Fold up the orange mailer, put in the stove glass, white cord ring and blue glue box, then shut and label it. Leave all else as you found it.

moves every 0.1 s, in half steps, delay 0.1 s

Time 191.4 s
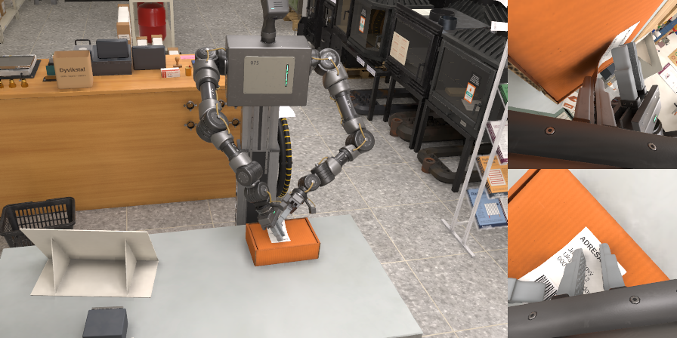C531 R544812639548586485471500404020e473717687 L540808657442546433514424436000e630757739

L499496502
R500510500 L502496501
L510498506
L518500516e522492511
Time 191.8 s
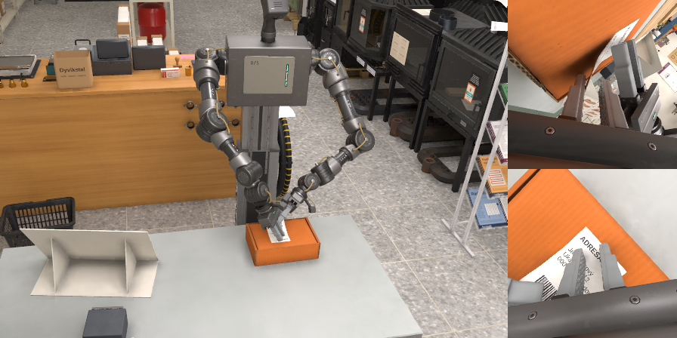C531 R544812640548586485470500404019e474717687 L540807657442546433514424437018e631757740

L527502525
L532502529
L531500533
L533494534500500500511
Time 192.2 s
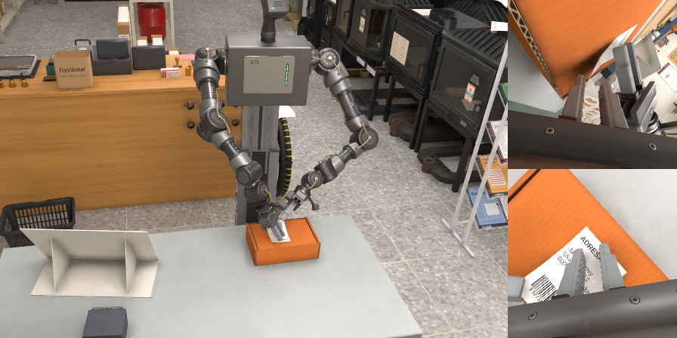C531 R544812640548586485471500404019e474717687 L546807663442546433514424436018e637755744

L545472546
L558446556500500500523
L570432558
L576430555501500503511
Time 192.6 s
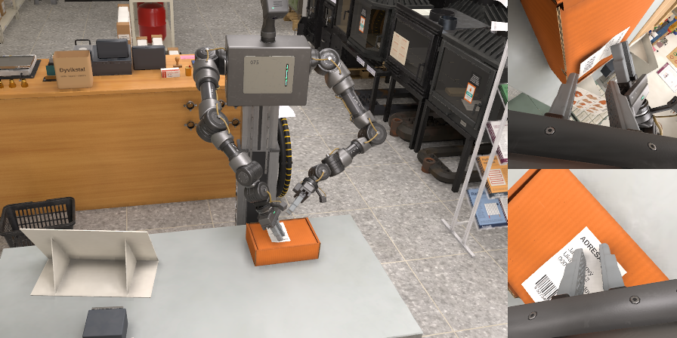C531 R544812640548586485471500404019e474717687 L556800673442546432514424436041e651750753

L579430550
L576432548500502500507e580428546
L567440540e567430540
L553454532e551442535
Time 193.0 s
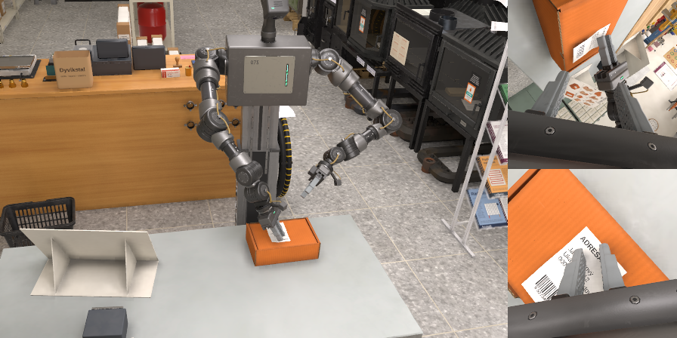C531 R544812640548586485471500404019e474717687 L571786684442546433514424436060e667736762

L530474516
hold
hold
L499502497
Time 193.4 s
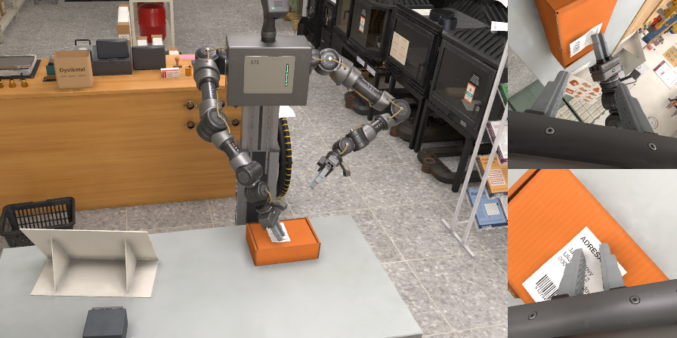C531 R544812640548586485471500404019e474717687 L577781687442546433514424436060e671732765

hold
hold
hold
L500502496
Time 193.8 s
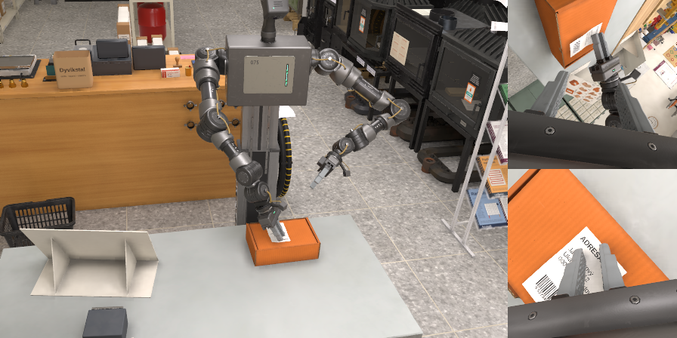C531 R544812640548586485471500404019e474717687 L577781687442546433514424436060e671732765

L501502494
hold
hold
hold
R498498499
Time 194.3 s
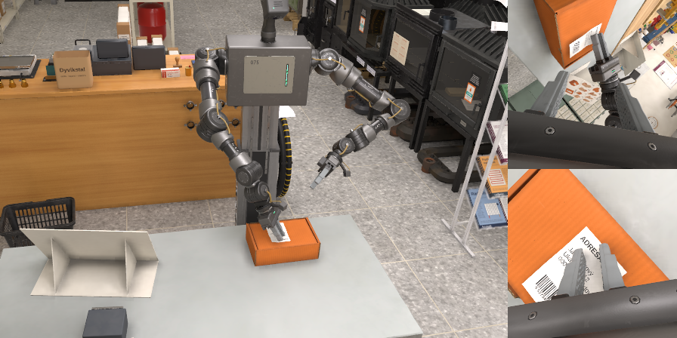C531 R544812640548586485471500404019e474717687 L577781687442546433514424436060e671732765

R498488499502506501503
R499486495502532501500
R498492492503560502505
R500496493504578505500
